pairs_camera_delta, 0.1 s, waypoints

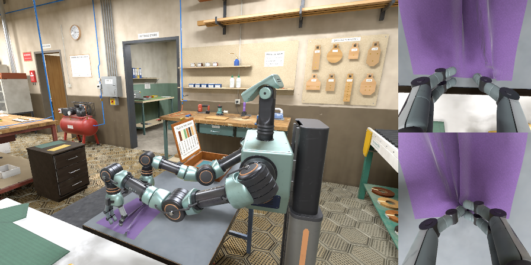R -283 367 1173, -5 99 13, -89 -11 44, 0, tips 0 -8 144, 12 5 145, -12 5 145. L -367 396 979, -1 97 26, 89 13 -44, 30, tips 0 24 146, 12 -23 147, -12 -23 147. Base. Camera 1458, 0 -97 -24

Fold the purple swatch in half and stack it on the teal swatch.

R: position x=+0 y=-16 z=-4 thumb thumb_x=+0 thumb_y=+8 thumb_z=-3 index index_x=+0 index_y=-6 index_z=-3 middle middle_x=+0 middle_y=-7 middle_z=-3 | L: position x=+0 y=+0 z=+0 grip=+1 thumb thumb_x=+0 thumb_y=+0 thumb_z=+0 index index_x=+0 index_y=+0 index_z=+0 middle middle_x=+0 middle_y=-1 middle_z=+0 | base forward=+0 left=+0 turn_left=+0.0
